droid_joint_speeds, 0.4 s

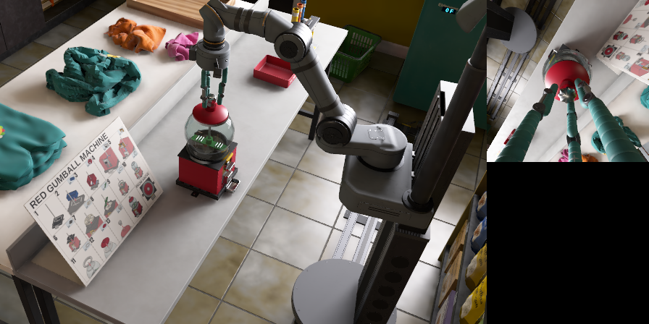R joints -13 20 29 64 -33 104 -18, 619 -8 355, 1 0 -100, 36 93 0, 43. Torso joints 779. Base. Camera 246 1312 1362, 13 -72 -68, -96 -25 8

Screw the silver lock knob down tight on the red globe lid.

[0.30, -0.42, -0.05, 0.09, 0.03, -0.05, -1.82, 0.66, 0.000, 0.000, 0.000, 0.000]
